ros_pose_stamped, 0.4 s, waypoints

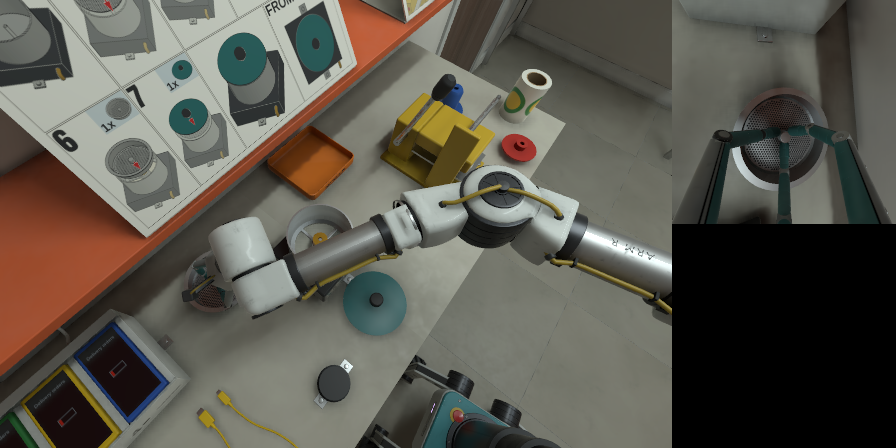R 809 56 18, 37 12 -92, 71 -68 19, 14, tips 0 -12 199, 12 6 199, -12 8 199. Camera 508 110 725, 20 -40 -89, -84 -53 5
pose: {position: {x: 0.8087, y: 0.0556, z: 0.0182}, orientation: {x: 0.894, y: 0.401, z: 0.197, w: 0.020}}
gripper: {position: 0.0138}
thumb: {thumb_x: 0.0000, thumb_y: -0.0123, thumb_z: 0.1986}
index: {index_x: 0.0118, index_y: 0.0064, index_z: 0.1993}
middle: {middle_x: -0.0120, middle_y: 0.0075, middle_z: 0.1989}

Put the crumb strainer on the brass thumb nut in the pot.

pose: {position: {x: 0.7946, y: 0.0376, z: 0.0884}, orientation: {x: 0.895, y: 0.401, z: 0.195, w: 0.017}}
gripper: {position: 0.0006}
thumb: {thumb_x: 0.0000, thumb_y: -0.0077, thumb_z: 0.1969}
index: {index_x: 0.0054, index_y: 0.0029, index_z: 0.1972}
middle: {middle_x: -0.0045, middle_y: 0.0030, middle_z: 0.1964}
